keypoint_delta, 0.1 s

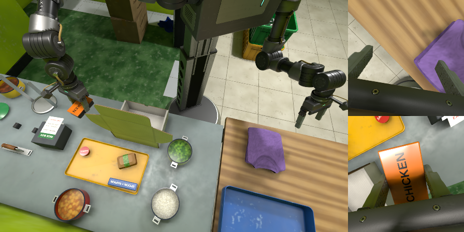R -394 649 382, -7 98 -17, -89 1 45, 59. L 640 683 336, 15 91 -40, -93 0 -36, 110. Base. Camera 850, 2 89 46, 100 -3 0

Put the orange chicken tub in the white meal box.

R548507529500500505505500494 L500500500 B500500500
